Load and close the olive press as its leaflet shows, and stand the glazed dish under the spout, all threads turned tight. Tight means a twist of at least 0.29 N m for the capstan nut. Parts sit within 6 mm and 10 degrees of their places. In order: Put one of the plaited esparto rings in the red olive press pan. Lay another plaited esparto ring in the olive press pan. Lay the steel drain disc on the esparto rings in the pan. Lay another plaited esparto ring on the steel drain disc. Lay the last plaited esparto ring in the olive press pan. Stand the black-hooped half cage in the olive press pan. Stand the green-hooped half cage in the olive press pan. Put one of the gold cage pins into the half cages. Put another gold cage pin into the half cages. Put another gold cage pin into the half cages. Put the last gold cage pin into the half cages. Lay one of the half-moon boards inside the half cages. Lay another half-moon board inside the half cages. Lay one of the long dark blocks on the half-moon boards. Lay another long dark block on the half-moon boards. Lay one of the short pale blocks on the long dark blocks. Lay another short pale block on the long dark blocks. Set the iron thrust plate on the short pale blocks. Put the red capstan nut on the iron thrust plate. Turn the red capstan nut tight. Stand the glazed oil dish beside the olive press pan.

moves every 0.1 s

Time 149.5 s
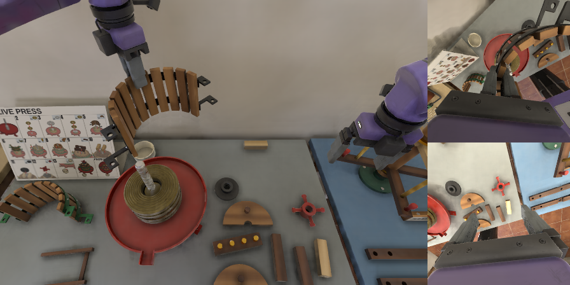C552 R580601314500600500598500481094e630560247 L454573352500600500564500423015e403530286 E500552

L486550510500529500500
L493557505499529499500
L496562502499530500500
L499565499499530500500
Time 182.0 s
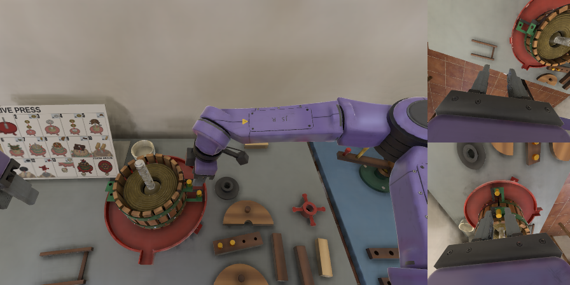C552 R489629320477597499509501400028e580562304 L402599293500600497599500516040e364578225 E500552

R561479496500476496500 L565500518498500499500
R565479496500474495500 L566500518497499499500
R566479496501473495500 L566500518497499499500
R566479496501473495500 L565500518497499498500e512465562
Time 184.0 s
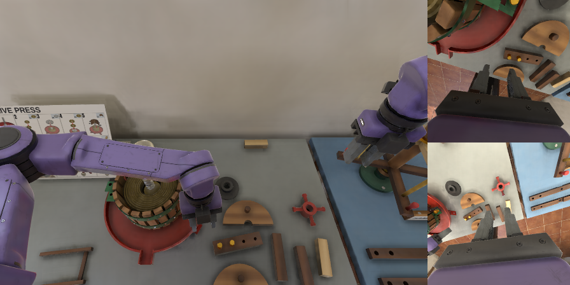C552 R581599315500600500598500482028e629561248 L493646291503598479598501518040e407576303 E500552

L534552482
L530550485498500499500
L520543490499500499500
L511534494
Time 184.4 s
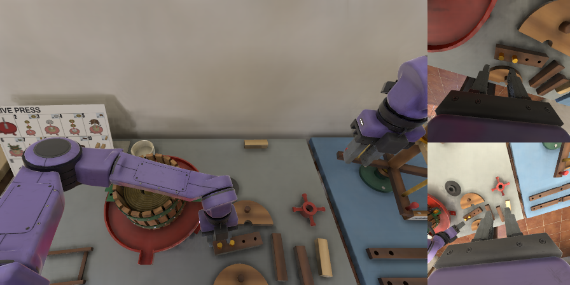C552 R581599315500600500598500481028e629561248 L502663286503597476598501518040e419587306 E500552

L504521498
hold
hold
hold
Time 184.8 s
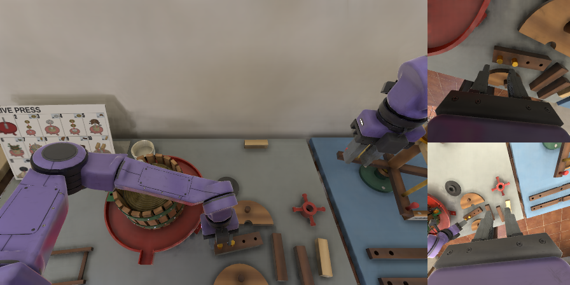C552 R581599315500600500598500481028e630561248 L503666285504597476598500518040e420590305 E500552

hold
hold
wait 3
L499500501
hold
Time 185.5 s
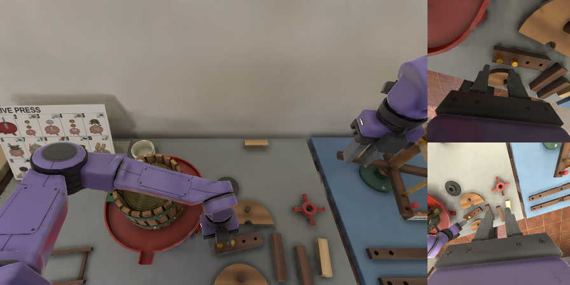C552 R581599315500600500598500481028e629561248 L503666285504597476598500518040e420590305 E500552

hold
hold
L500509500
L500518500
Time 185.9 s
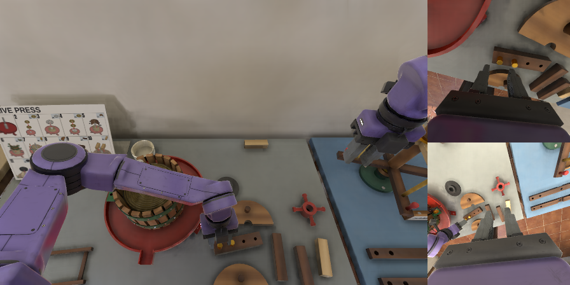C552 R581599315500600500598500481028e629561248 L502668286504597477598500518040e420590305 E500552

L500526499
L500527499
L500524500
L500519500
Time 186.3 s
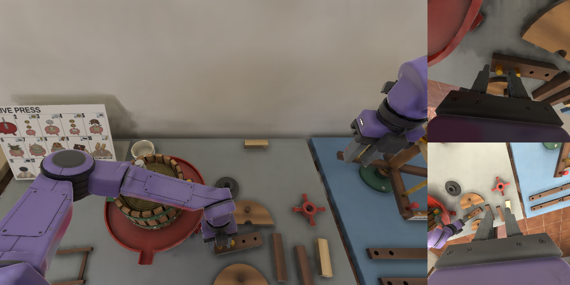C552 R581599315500600500598500481028e629561248 L503677286504597476598500518040e421595304 E500552

L500511500
hold
hold
L500500500500500500460
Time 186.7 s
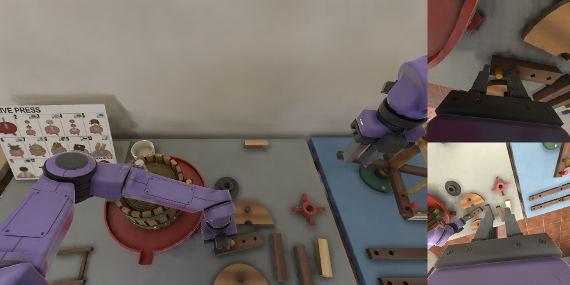C552 R581599315500600500598500481028e629561248 L503679285504597476598500518039e422596304 E500552

hold
hold
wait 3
L500492500
L500485500
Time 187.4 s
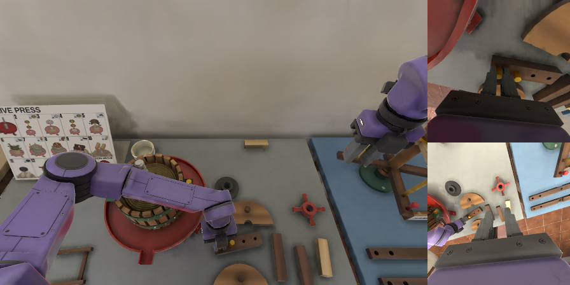C552 R581599315500600500598500481028e629561248 L503679285504597476598500518014e422596304 E500552

L500479500
L499478499500499500500
L500471500500497500500
L500462500500494500500
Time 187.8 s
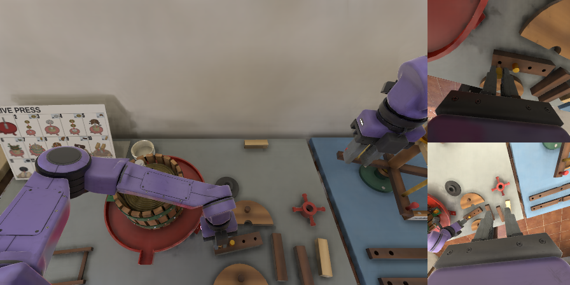C552 R581599315500600500598500481028e629561248 L502670285505597477598500519014e420592305 E500552

L501450500500491500500
L501442500499488500500
L501437500499487500500
L500435500499487500500
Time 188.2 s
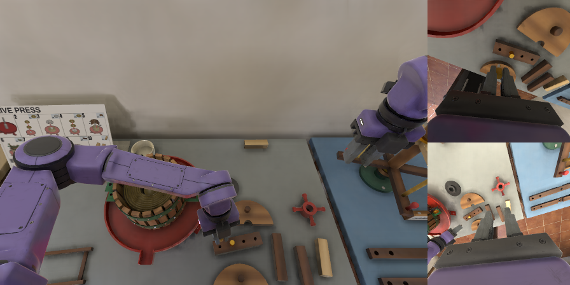C552 R581599315500600500598500481028e629561248 L503651286508597477595500532014e416584306 E500552

L499436500500488500500e490477500
L497438501500488500500
L493443503499487500500
L488448505499487500500
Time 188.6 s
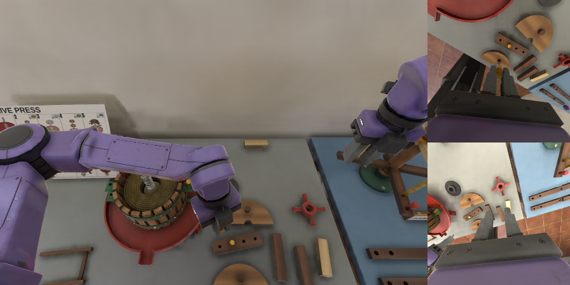C552 R581599315500600500598500481028e629561248 L502629286512597479589499546014e412576305 E500552

L482454507499487500500
L476460509499487501500
L470467511499487501500
L464473513500487501500
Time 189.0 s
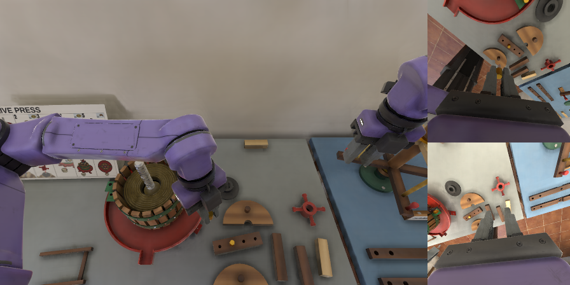C552 R581599315500600500598500481028e629561248 L494614289515597481580500560014e403569302 E500552

L458480516500487500500
L452486518500487500500
L446492521499487500500
L441496522500487501500
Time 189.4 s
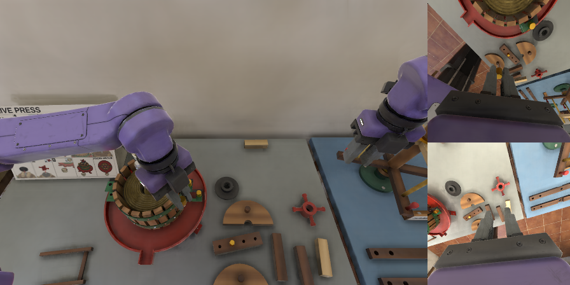C552 R581599315500600500598500481028e629561248 L478608295518597483569499572014e387567290 E500552

L439499523500487501500
L438500523500487501500
L438500524500487501500
L438501524500487501500
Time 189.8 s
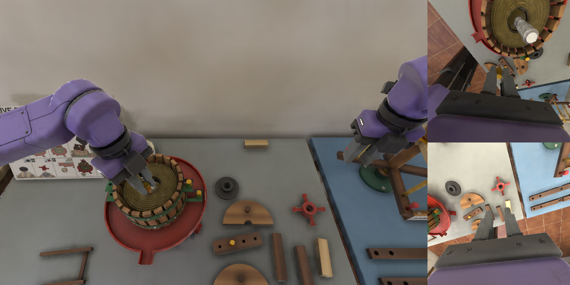C552 R581599315500600500598500481028e630561248 L457608304520597486557500582014e372568273 E500552

L437501524500487501500
L437501524500487501500
L437501524500487500500
L439502523500487500500
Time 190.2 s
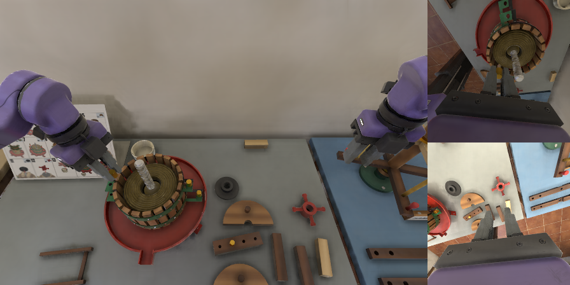C552 R581599315500600500598500481028e630561248 L435608312522597490543499590014e366569258 E500552

L444508521500487501500
L450514519500487501500
L459524516500487501500
L467533513500487501500
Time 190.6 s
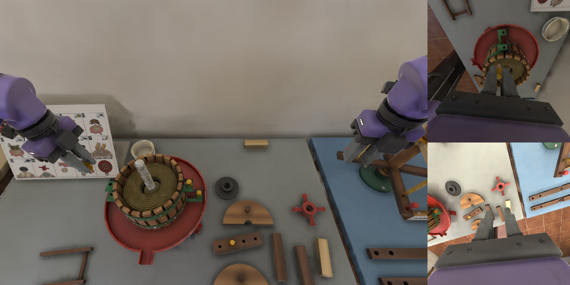C552 R581599315500600500598500481028e630561248 L417612319524597493528500596014e364570250 E500552

L478545509500487501500
L486553506500487500500
L494560503500487500500
L498561502500488500500
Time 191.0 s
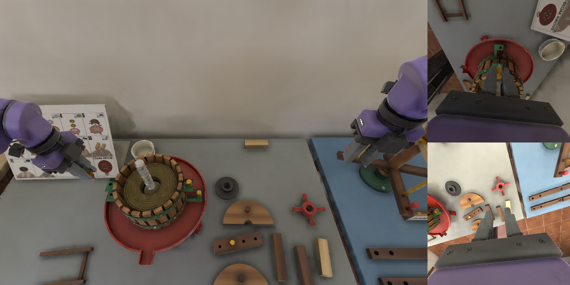C552 R581599315500600500598500481028e630561248 L411629322524597496512501599014e364572247 E500552

L502556500501490500500
L504547500501492500500
L506537500
L507528500
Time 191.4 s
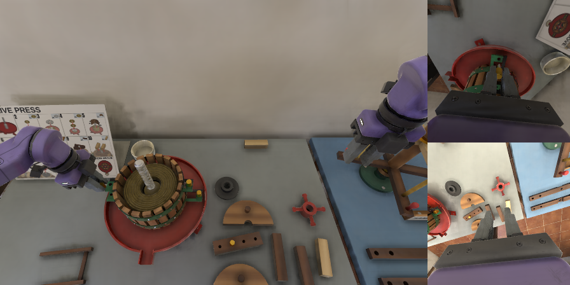C552 R581599315500600500598500481028e630561248 L412647322525597499502500600014e364574249 E500552

L506517499
L503507500
hold
hold
hold
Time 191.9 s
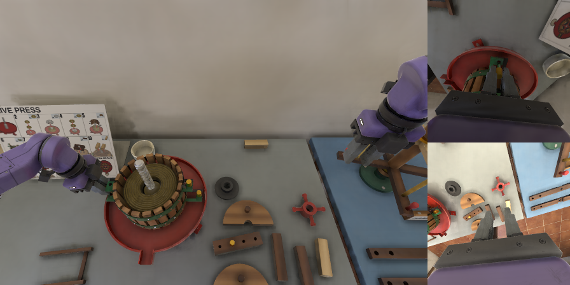C552 R581599315500600500598500481028e629561248 L414651322524597500502500600014e364574250 E500552

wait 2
L500501500
L499503499
L499505498
L498506498
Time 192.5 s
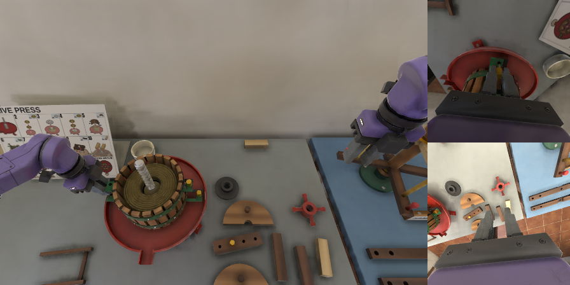C552 R581599315500600500598500481028e629561248 L413652322524597500502500600014e364575250 E500552

L499507499
L499507500
L500507500
L500507500
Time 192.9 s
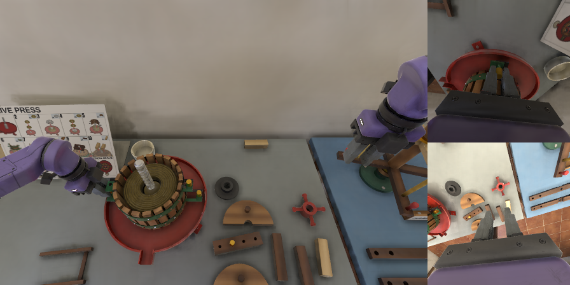C552 R581599315500600500598500481028e629561248 L413655322524597500502500600014e364575251 E500552

L500507500
L500506500
L500506500
L500506500
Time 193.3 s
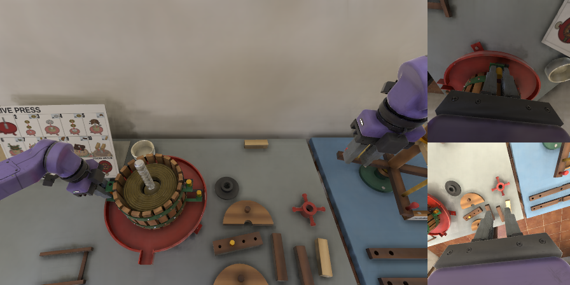C552 R581599315500600500598500481028e629561248 L413657322525597500502500600014e364575251 E500552

hold
hold
hold
L498494500500500500513
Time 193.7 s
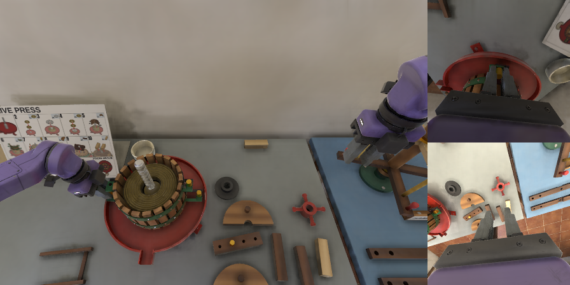C552 R581599315500600500598500481028e629561248 L413658322524597500502500600014e364575252 E500552

L496486500
L492474500
L490464499
L491456498
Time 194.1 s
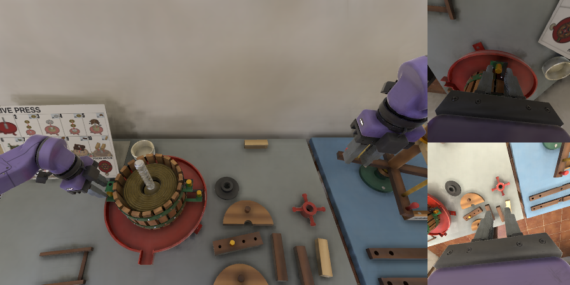C552 R581599315500600500598500481028e629561248 L411650322524597500502500600027e364574248 E500552

L497451497
L512450494500502500500
L526449491500503500513
L537449488499504500500
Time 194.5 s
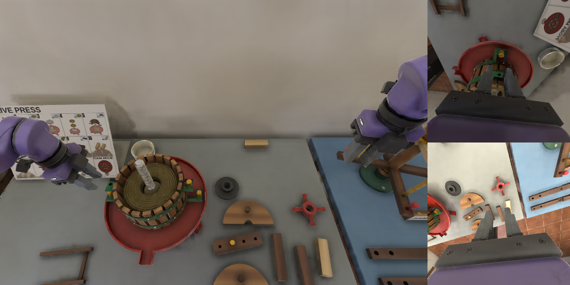C552 R581599315500600500598500481028e630561248 L413633320524597500503499600029e364573245 E500552

L540448487499504500500
L542449487499504500500
L543451487500504500500
Re500500501 L546456486499504500500e505494527
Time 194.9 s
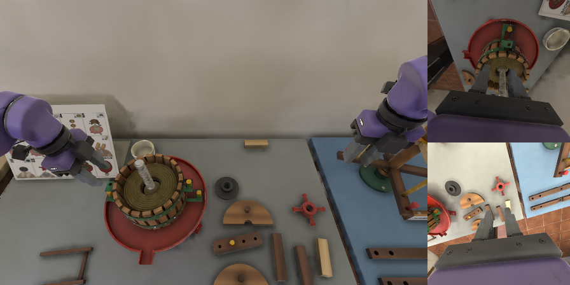C552 R581599315500600500598500481028e629561248 L427615315524597499508499600040e364570249 E500552

L548461485499504500500
L552469484499505499500
L555475483500505499500
L557482482500505499500
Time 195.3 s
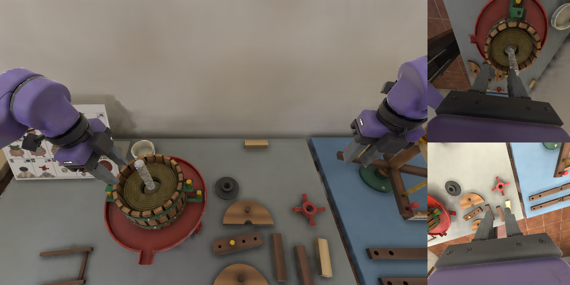C552 R581599315500600500598500481028e629561248 L445603310524597497513500599040e367568261 E500552

L560487481500505500500
L561494481500506499500
L562501481499506499500e532497551
L560509482499506499500e535501549
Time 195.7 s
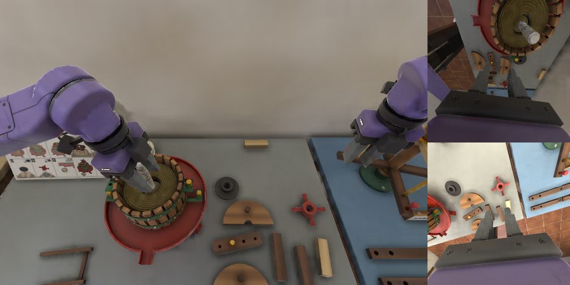C552 R581599315500600500598500481028e629561248 L466600303523597496520500598040e376564278 E500552

L557516483500505499500e537506546
L552524484500504499500
L547531485500504499500
L542539486500504499500
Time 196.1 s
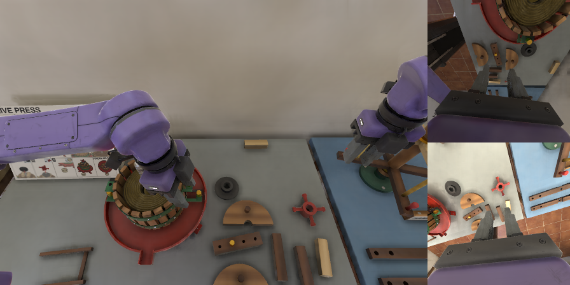C552 R581599315500600500598500481028e629561248 L485607297523597494525500597040e390566293 E500552

L538545488
L533552489500503499500
L530557491
L528561491500503499500
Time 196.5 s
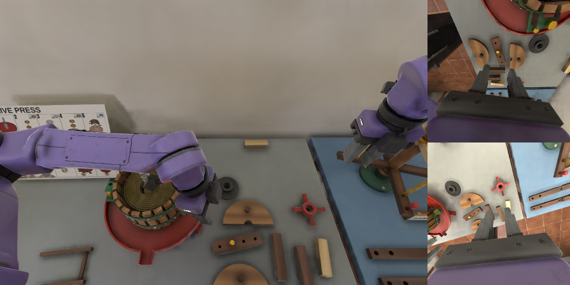C552 R581599315500600500598500481028e629561248 L497624293522597493529500596040e401574301 E500552

L527563492
L527563491500503499500
L527563492
L525561492501502499500
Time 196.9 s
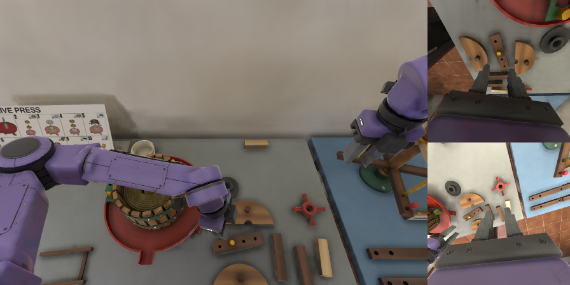C552 R581599315500600500598500481028e629561248 L507646290523597492532501595040e411585304 E500552

L521558493501502499500
L513549495
L507538497
L502522499
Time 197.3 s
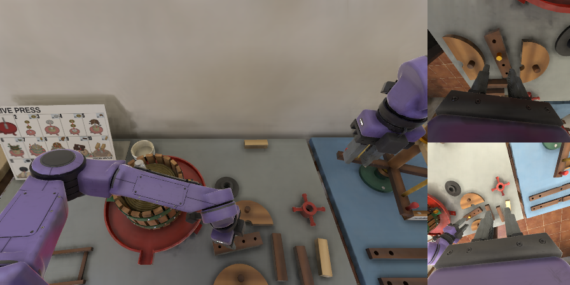C552 R581599315500600500598500481028e629561248 L512664288523597492534500594040e418595304 E500552

hold
L500502500
hold
hold
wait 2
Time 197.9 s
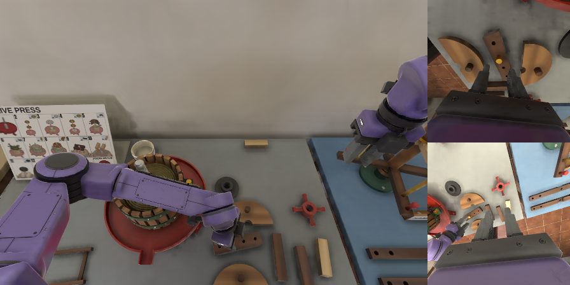C552 R581599315500600500598500481028e629561248 L513666287523597492534500594040e419596303 E500552

L500509500
L500518499
L500527499
L500528499
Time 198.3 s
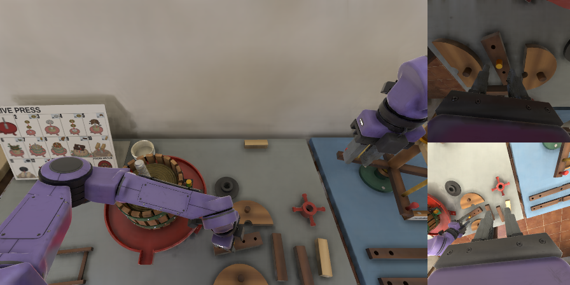C552 R581599315500600500598500481028e629561248 L513673287523597492534500594040e419599302 E500552

L500524500
L499519500
hold
L500505500
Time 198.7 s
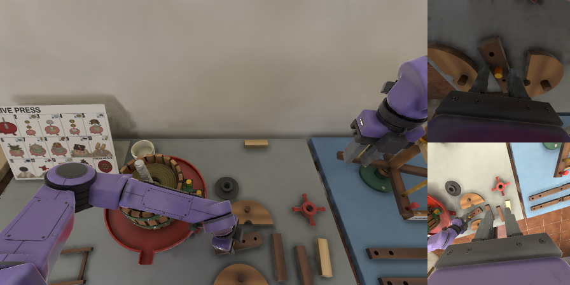C552 R581599315500600500598500481028e629561248 L513679287523597492534500594040e420602301 E500552

hold
L500500500500500501460
hold
hold
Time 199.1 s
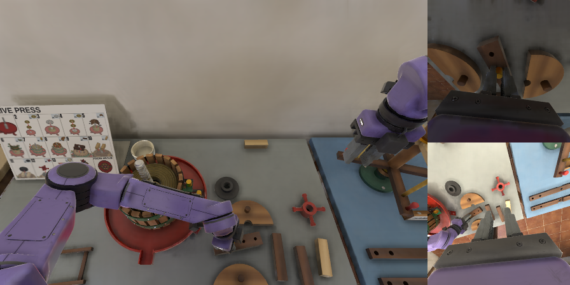C552 R581599315500600500598500481028e629561248 L513679287522597492534500594015e420602301 E500552

hold
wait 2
L500493500
L500485500
L500479500
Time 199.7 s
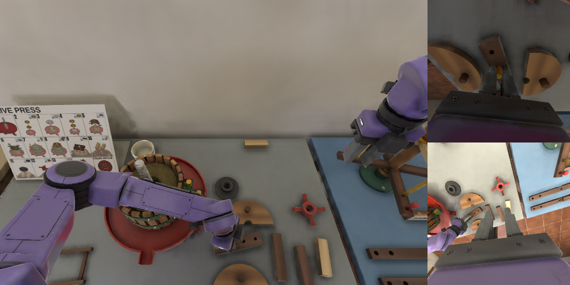C552 R581599315500600500598500481028e629561248 L513676287523597492534500594014e420601301 E500552

L501477498
L504472497
L507464496
L502455498500499500500
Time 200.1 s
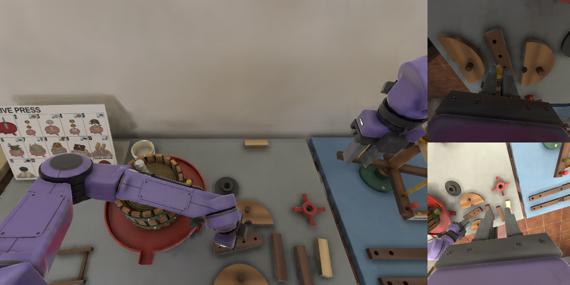C552 R581599315500600500598500481028e630561248 L514665286523597492533500594014e420597303 E500552

L493449501
L483445505500498500500
L476443508500498500500
L472441509500497500500
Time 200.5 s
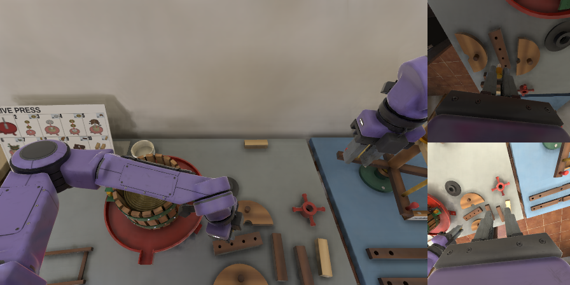C552 R581599315500600500598500481028e629561248 L509646288523597493531499595014e414587305 E500552

L471441510499497500500
L472441510
L472442510499498500500
L471443511500497500500
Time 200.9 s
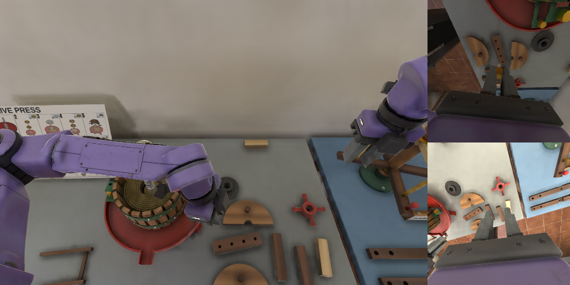C552 R581599315500600500598500481028e629561248 L499625292524597493528500596014e403576302 E500552

L469445511500497501500
L466450512500497501500
L463456513499497501500
L459464515499496500500
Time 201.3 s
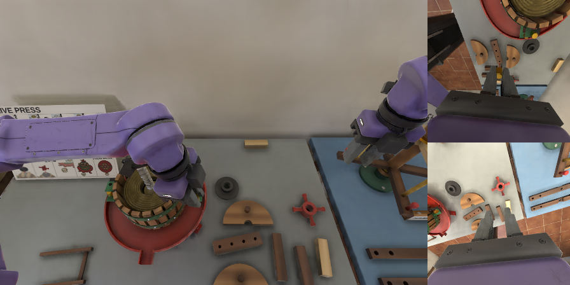C552 R581599315500600500598500481028e629561248 L486607296524597494524500597014e392567295 E500552

L454470517499496500500
L449478518500495500500
L445485520500495500500
L442493521500494501500
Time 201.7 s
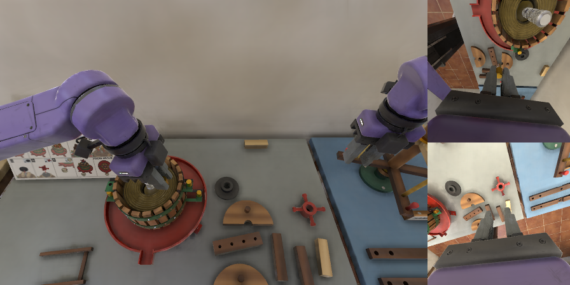C552 R581599315500600500598500481028e630561248 L469600303525597496519500598014e379565282 E500552

L439498522500494501500
L439504522500494501500
L440510522500494501500
L443518521500495501500
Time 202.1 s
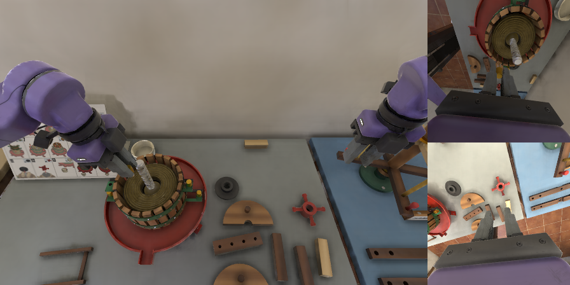C552 R581599315500600500598500481028e630561248 L448601311524597497512500599014e369566266 E500552

L446525520500495501500
L449533518500495500500
L452539517500495500500
L454544516500496501500
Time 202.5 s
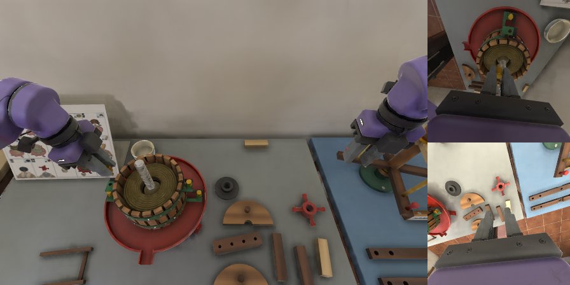C552 R581599315500600500598500481028e629561248 L431613317525597498506500600014e365570254 E500552

L457545516500496501500
L466542513500496501500
L478538509
L490531505
